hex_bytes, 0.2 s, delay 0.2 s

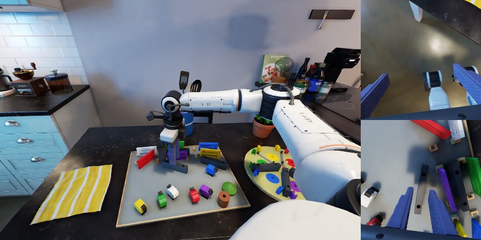R -25 453 443, 1 100 0, 33 0 94, 31. L -362 327 22, 0 100 0, 74 0 67, 128. Base. Head -42 31. Camera 527, 0 51 86, 100 0 0

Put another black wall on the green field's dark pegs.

804807891800800800C2A800800800800800800000800800800800800
